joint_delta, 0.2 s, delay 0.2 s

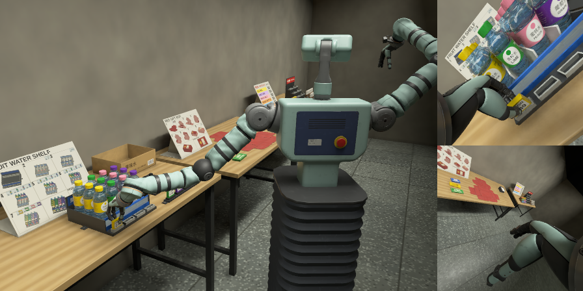R joints 7 130 22 86 152 -94 41, 380 -409 612, 0 0 -100, 100 0 0, 81, tips 13 -10 103, 18 89 104, 3 90 105. L joints -3 41 125 54 43 -83 -39, -78 804 48, 6 7 -100, -48 -87 -9, 15, tips 12 -25 106, 18 -52 106, 3 -53 106. Torso joints 375. Base. Camera -1354 420 759, 95 -2 -30, -2 -100 0

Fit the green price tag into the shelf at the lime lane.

R498502501497502500499500t500500500 L585461484677495381582512t500505499i500493499m500495500 T499 B500500500
